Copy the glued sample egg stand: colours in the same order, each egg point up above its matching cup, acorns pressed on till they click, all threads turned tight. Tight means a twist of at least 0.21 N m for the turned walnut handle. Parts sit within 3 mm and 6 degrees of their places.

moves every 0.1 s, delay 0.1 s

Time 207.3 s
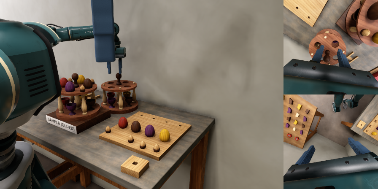C519 R489512327500600500487500599110e432471281 L465574531500600501401500510041e391522523

L503531451499489500500
L505528451499488500500
L508526449499488500500
L509524449499488499497
L511521449500487499500
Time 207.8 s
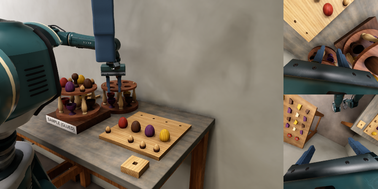C519 R489512327500600500487500599110e432471281 L468589505499600500401500488036e398525525

L513518448500487500500
L516515448499488500500
L517513449499488500500e547518498
L519510448500489499500e552515494
L521507449500490499500e555517488
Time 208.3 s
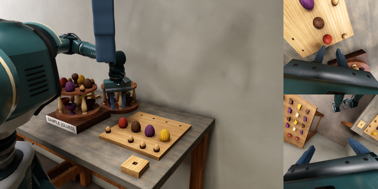C519 R489512328500600500487500599110e432471281 L475597480499600500405499468036e416533525

L522506450500490500500
L523505452499491500500
L521506460
L517509469500498500500
L510514483500499500500
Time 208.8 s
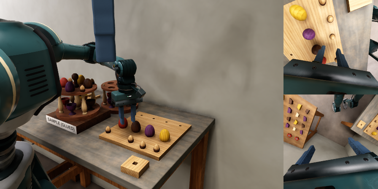C519 R490512327500600500487500599110e432471281 L488601453500600500411500454036e447544514

L504516494
L500511500
L500504501
hold
hold
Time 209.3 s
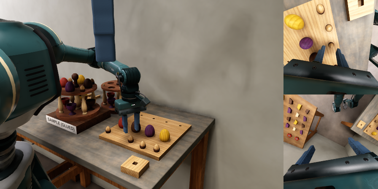C519 R489512327500600500487500599110e432471281 L490606450500600500412500453036e449546513

hold
L499507500
L498514501
L498519501
L499520501
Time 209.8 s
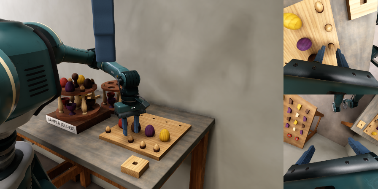C519 R489512327500600500487500599110e432471281 L489612450500600500412500453036e448548512

L500517500
L500513500
hold
L500502500
L500500499
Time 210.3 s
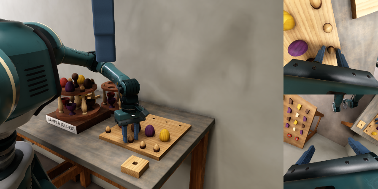C519 R489512327500600500487500599110e432471281 L489617451500600500412500453036e447550512

L500500499500500500474
L500500500
hold
hold
hold
